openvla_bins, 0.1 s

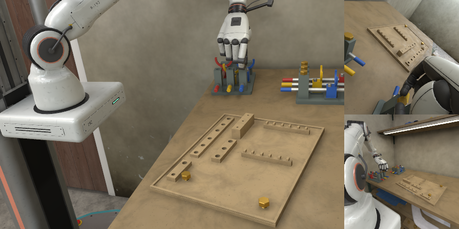R 254 -167 1322, 13 90 42, -30 43 -85, 8, tips 25 46 155, 25 86 158, 9 64 90, -14 60 80, -31 59 72. Base. Camera 541, -13 -90 -42

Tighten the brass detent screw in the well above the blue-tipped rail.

128 128 127 124 97 114 24 128 126 128 127 132 127 128 127 129 129 127 130 128 127 129 128 128 128
